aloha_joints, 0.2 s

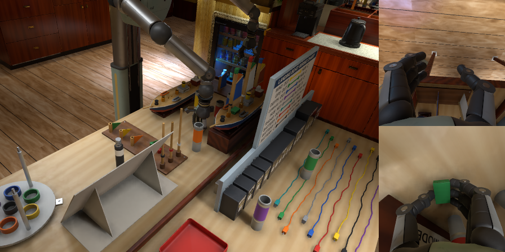R joints 76 20 -123 48 -54 17 -12, 611 -256 843, -6 4 -100, -75 66 7, 28, tips 0 -22 144, 23 24 146, 0 23 146, -23 23 146. L joints 94 58 -123 70 -63 8 -83, 536 539 974, -1 5 -100, 99 -12 -1, 63, tips 0 41 145, 23 -40 146, 0 -40 147, -23 -39 146. Torso joints 896. Base. Camera 1154 -1395 1726, -39 72 -57, 85 52 7
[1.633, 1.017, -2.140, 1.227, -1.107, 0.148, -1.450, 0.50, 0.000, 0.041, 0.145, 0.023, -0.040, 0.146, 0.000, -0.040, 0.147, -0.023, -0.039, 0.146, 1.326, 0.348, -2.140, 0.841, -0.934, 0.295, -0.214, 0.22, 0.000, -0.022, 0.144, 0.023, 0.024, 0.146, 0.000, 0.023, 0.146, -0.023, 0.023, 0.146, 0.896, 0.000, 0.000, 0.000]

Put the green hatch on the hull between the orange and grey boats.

[1.633, 1.018, -2.140, 1.228, -1.107, 0.147, -1.450, 0.50, 0.000, 0.042, 0.145, 0.023, -0.040, 0.146, 0.000, -0.040, 0.147, -0.023, -0.040, 0.146, 1.359, 0.380, -2.125, 0.907, -0.958, 0.274, -0.201, 0.11, 0.000, -0.015, 0.141, 0.023, 0.020, 0.145, 0.000, 0.019, 0.145, -0.023, 0.018, 0.145, 0.896, 0.000, 0.000, 0.000]
